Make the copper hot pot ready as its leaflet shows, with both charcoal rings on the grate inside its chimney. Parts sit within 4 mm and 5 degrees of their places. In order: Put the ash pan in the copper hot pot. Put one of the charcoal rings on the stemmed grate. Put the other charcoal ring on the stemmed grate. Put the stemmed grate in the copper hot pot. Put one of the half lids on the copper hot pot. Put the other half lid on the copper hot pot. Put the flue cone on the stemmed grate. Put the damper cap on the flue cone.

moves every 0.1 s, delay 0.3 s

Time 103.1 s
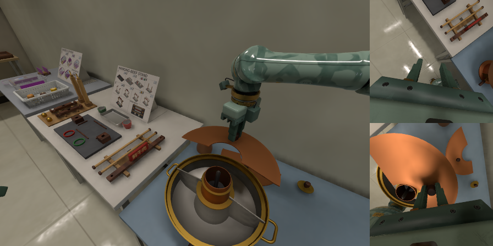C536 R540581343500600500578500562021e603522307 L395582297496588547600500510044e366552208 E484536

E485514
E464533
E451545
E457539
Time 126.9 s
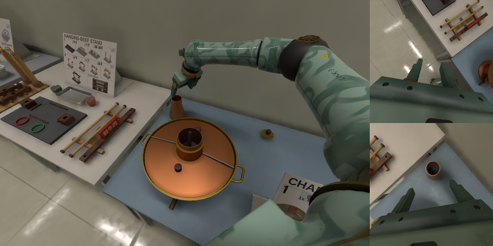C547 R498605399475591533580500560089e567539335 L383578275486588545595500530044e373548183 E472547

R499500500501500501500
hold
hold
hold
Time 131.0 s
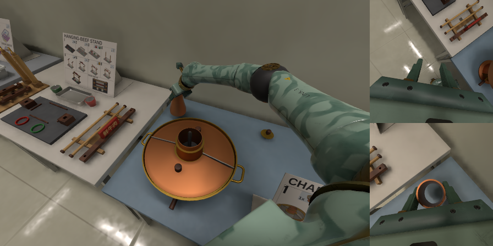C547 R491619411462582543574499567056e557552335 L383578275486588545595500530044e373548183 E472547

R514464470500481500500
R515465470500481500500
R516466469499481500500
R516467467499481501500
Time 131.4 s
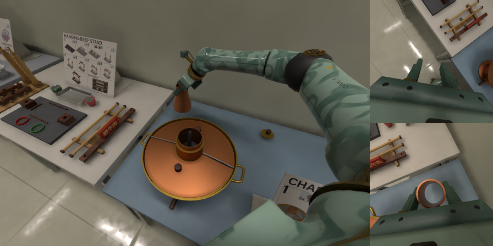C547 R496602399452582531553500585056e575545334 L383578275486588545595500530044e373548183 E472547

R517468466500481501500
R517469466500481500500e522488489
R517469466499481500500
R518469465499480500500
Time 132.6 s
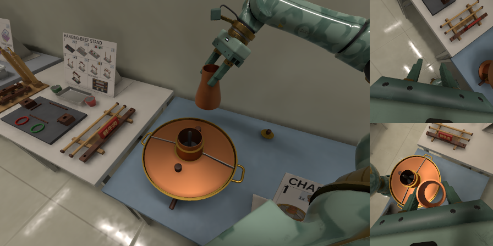C547 R518562356445582485473500596056e603533320 L383578275486588545595500530044e373548183 E472547

R500498499500499500500
hold
hold
hold
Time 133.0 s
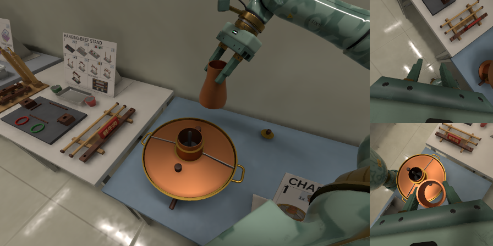C547 R521558352446582480465499594056e604532319 L383578275486588545595500530044e373548183 E472547

hold
R498499495
R494499488499500501500
R488498478499500503500
R483498468498500504500
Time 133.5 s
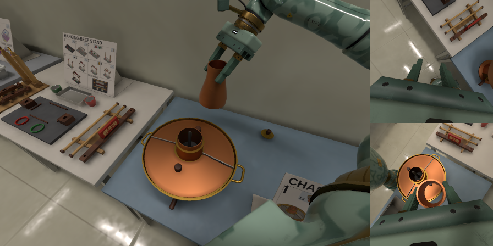C547 R521558351447582480464499593056e604532319 L383578275486588545595500530044e373548183 E472547

R480498462498500504500
R480498462498500504500e503498497
R480499463498499504500e503498498
R483502467498499505500e502501498
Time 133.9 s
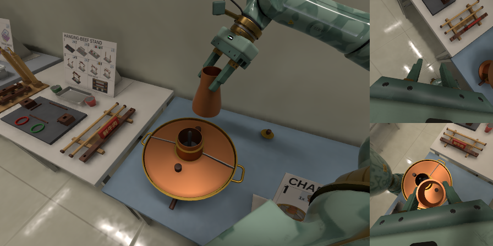C547 R514558340443579478464500593056e606533317 L383578275486588545595500530044e373548183 E472547

R491511479497500506500
R498519490497500506500
R502522497498500504500
R502519499499500502500
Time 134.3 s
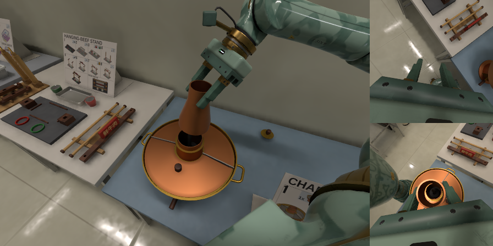C547 R506559326438575476464500593056e607533317 L383578275486588545595500530044e373548183 E472547

R499512499
R497506498501500499500
R495502498501500497500
R494500497501500497500
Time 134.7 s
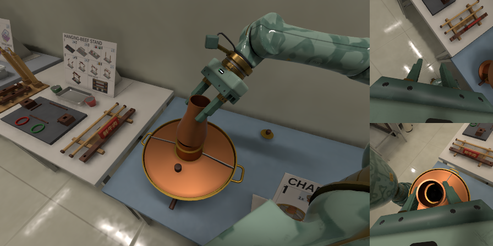C547 R506568324434571474464500593056e610537314 L383578275486588545595500530044e373548183 E472547

R495499498
R497499498501500499500
hold
R499499499
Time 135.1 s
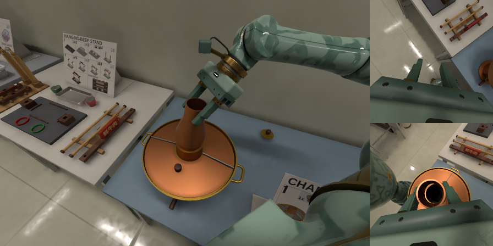C547 R504570323437574475464500593056e608537316 L383578275486588545595500530044e373548183 E472547

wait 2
R499500499
R498501498500500500500
R497502498501500498500
R496502498501500497500
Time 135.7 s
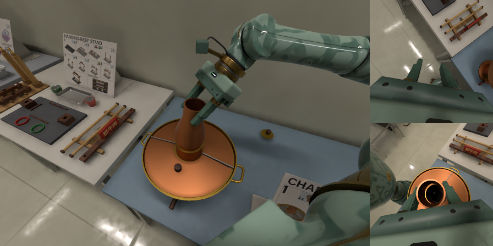C547 R504570323438575476464500593056e607537317 L383578275486588545595500530044e373548183 E472547

R496502498501500497500
R496503499501500498500
R497503499501500498500
R498503499
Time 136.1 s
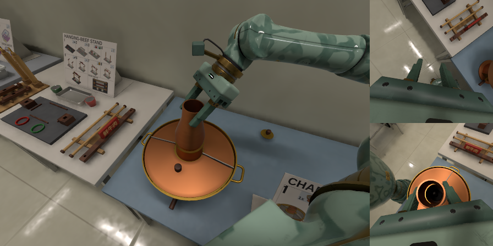C547 R503571323441577477464500593056e605536318 L383578275486588545595500530044e373548183 E472547

R499504499500500499500
R499505499501500499500
R499504499
R499503499
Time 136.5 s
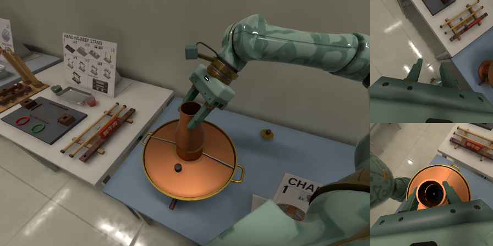C547 R501572323444580478464500593056e603536320 L383578275486588545595500530044e373548183 E472547

R500502500500500500500
R500501500
hold
hold
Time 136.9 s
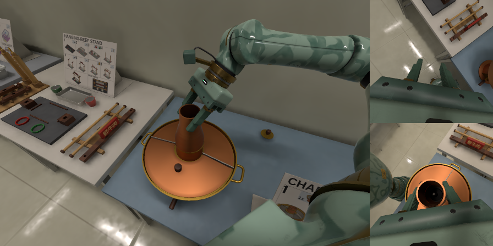C547 R501574322445581479464500593056e602536321 L383578275486588545595500530044e373548183 E472547

R500499500500500500500
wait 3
R500500499500500500524
hold
hold
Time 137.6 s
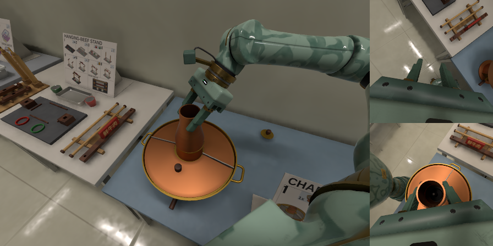C547 R501574322445581478464500593056e602536321 L383578275486588545595500530044e373548183 E472547

hold
R501499500
R502497500500500501500
R504492501
R510484504
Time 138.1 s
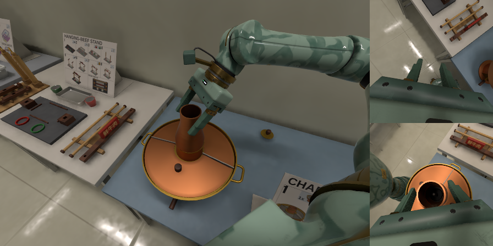C547 R501575322445581478464500593080e602536321 L383578275486588545595500530044e373548183 E472547

R515478506
R517477506
R514480505
R509487503
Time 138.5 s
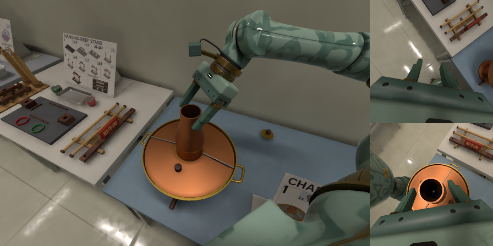C547 R504569324444580479464500593080e604536319 L383578275486588545595500530044e373548183 E472547

R504494501
R501498500
hold
hold
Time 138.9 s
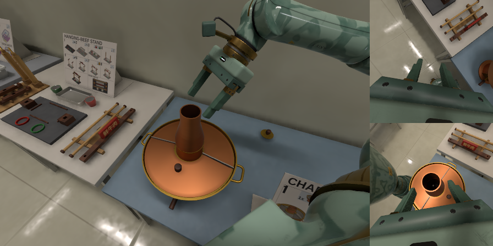C547 R509562326444580478464500593080e607534316 L383578275486588545595500530044e373548183 E472547

R503501501500501500500
R507504503500503499500
R516510508501506497500
R526516514501510495500
R535521518502514494500
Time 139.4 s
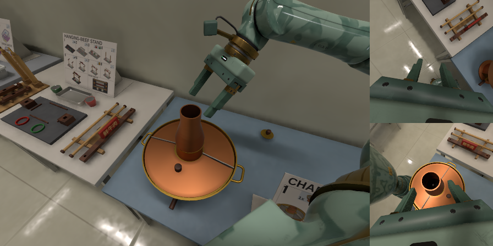C547 R511563326444580479465500594080e608534316 L383578275486588545595500530044e373548183 E472547

R540524521502516493500
R542526521501516492500
R543527522501516492474
R543526522500517493500
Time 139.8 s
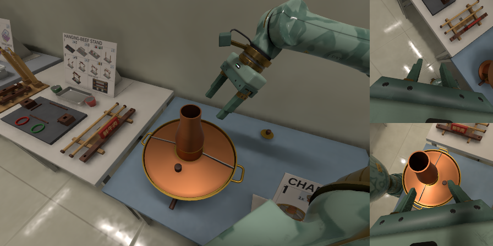C547 R523571333448585490482500598080e615536309 L383578275486588545595500530044e373548183 E472547

R544526521500517492500
R544526520499517492500
R543526521499517492500
R543526521499516492500
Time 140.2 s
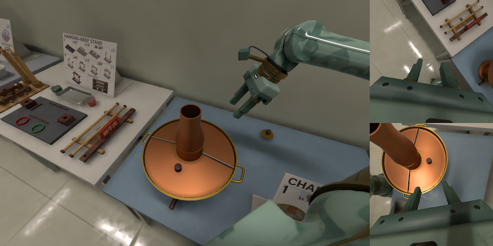C547 R542583343456590503508501600054e622538298 L383578275486588545595500530044e373548183 E472547

R544526520498516492500e504503494
R543526520498517493500e503503497
R543525520497517493500e501502500
R543525520497517493500e498501505
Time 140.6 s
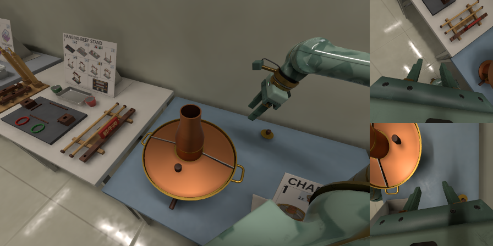C547 R562594352469594510533501595054e626538292 L383578275486588545595500530044e373548183 E472547

R543526520497517493500e497501507
R543525519496516494500e495502510
R543525519496516494500
R541525519496516494500
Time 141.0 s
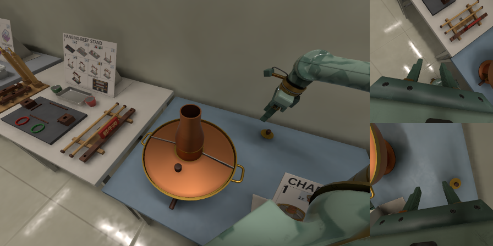C547 R581606361481598511556501583054e626539292 L383578275486588545595500530044e373548183 E472547

R538523517496515495500
R528517513497511496500
R518511509498508497500
R508505505
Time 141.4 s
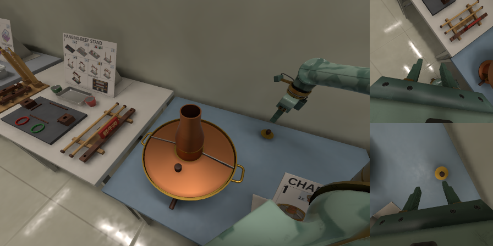C547 R600617369492599507575501567054e623540298 L383578275486588545595500530044e373548183 E472547

R502501502
hold
R499500500
R499500500
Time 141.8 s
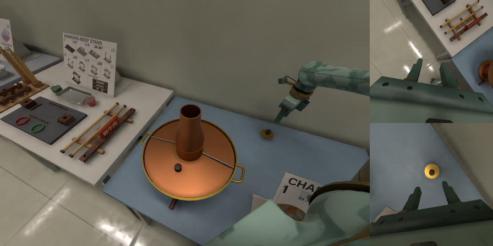C547 R607622372496600505581501559054e620541302 L383578275486588545595500530044e373548183 E472547

hold
hold
R500503500
R499508500
R498518501500500501500
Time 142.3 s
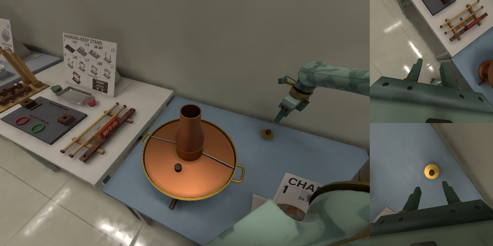C547 R607622372496600505581500559054e620542302 L383578275486588545595500530044e373548183 E472547

R498528503
R498536505
R497539506501500500500e484511516
R497537505502500500500e484512516
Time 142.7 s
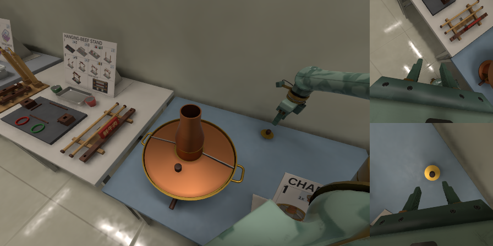C547 R607628373495600505581501559054e618543304 L383578275486588545595500530044e373548183 E472547

R498531504
R499525502
R499518501
R499510501
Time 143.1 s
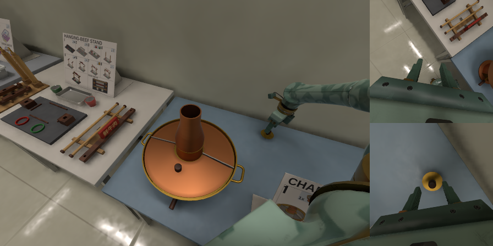C547 R605645375495600506581501559054e611548311 L383578275486588545595500530044e373548183 E472547

R500504500
hold
hold
hold
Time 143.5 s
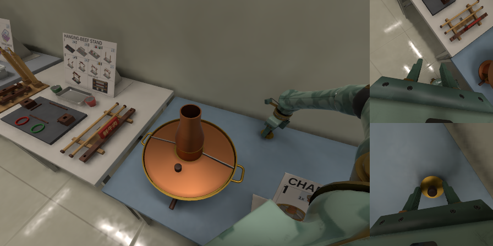C547 R605652376495600506581500559054e607553315 L383578275486588545595500530044e373548183 E472547

R500499500500500500460
R500499500500500500460
R500500500500500500460
R500500500
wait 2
R500499500500501500470
hold
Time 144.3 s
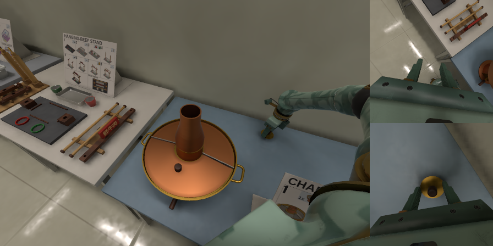C547 R605652376495600507581500559054e607553315 L383578275486588545595500530044e373548183 E472547

hold
hold
R500498499
R499496498
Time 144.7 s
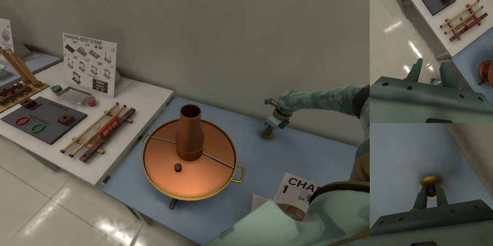C547 R605652376495600506581500558021e607553315 L383578275486588545595500530044e373548183 E472547

R497488498
R494478497500499500500
R485470494500496500500
R475466490500494500500
R468465488499492500500
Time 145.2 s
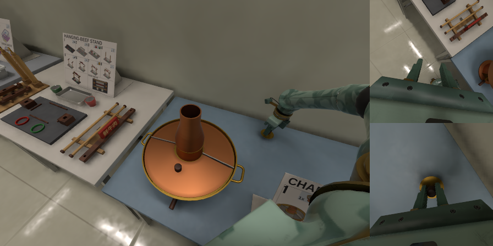C547 R604649375495600507581500558021e609551314 L383578275486588545595500530044e373548183 E472547

R464465486499491500500
R462466485499491501500
R461466485499491501500
R460465485499491500500
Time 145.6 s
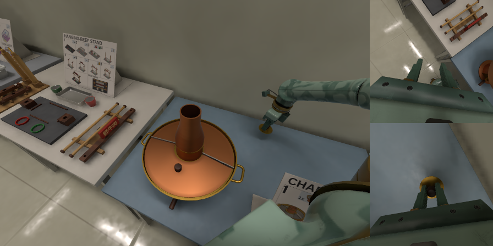C547 R594635372495600507576500565021e615545308 L383578275486588545595500530044e373548183 E472547

R461466485499491500500
R461466485500490501500
R461465485500490501500
R460464485499491500500
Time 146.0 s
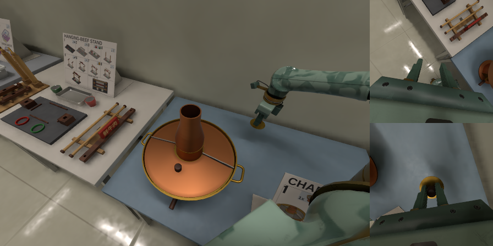C547 R577620365494600506567500575021e618541305 L383578275486588545595500530044e373548183 E472547

R460465485499491500500
R460466485499491500500e487492516
R461466485499491500500e484488518
R461465484499490500500
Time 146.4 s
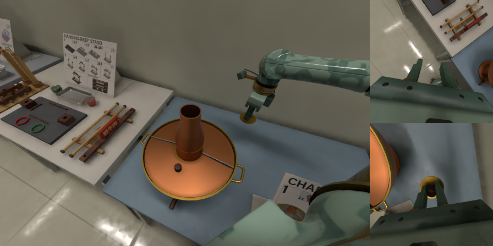C547 R560605359493600505555500583021e616540307 L383578275486588545595500530044e373548183 E472547

R460465484499490500500
R461466485499491500500
R461466485500491500500
R460465484500490501500
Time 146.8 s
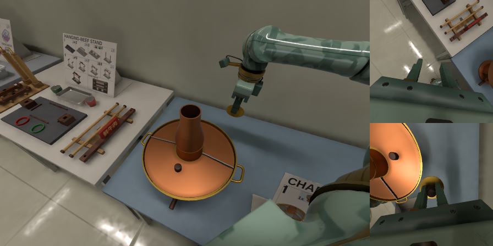C547 R543589352493600504543500590021e610536314 L383578275486588545595500530044e373548183 E472547

R461465485500490501500
R463466486499491500500
R466469487499492500500
R473475489500494500500
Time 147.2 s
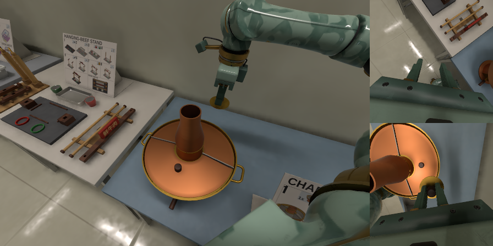C547 R523572344492600502528500596021e595526324 L383578275486588545595500530044e373548183 E472547

R482483492500496501500
R491491496500498501500
hold
hold
